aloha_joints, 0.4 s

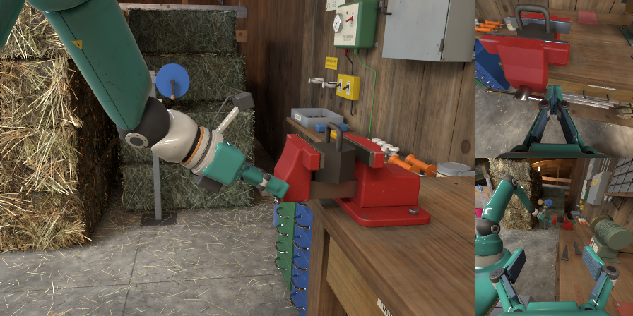R joints 12 19 103 62 89 48, 444 -108 1146, -4 100 -7, 99 5 13, 96. L joints 71 18 106 88 46 43, 384 640 948, 86 14 -49, 15 -99 -1, 0. Torso joints 505. Camera 240 64 1167, 13 95 -28, 99 -13 1
[1.248, 0.309, 1.857, 1.527, 0.802, 0.748, 0.00, 0.217, 0.337, 1.804, 1.079, 1.553, 0.838, 1.00, 0.505]

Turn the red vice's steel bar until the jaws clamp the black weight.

[1.306, 0.568, 1.625, 1.500, 0.853, 0.725, 0.00, 0.215, 0.335, 1.806, 1.079, 1.551, 0.839, 1.00, 0.505]
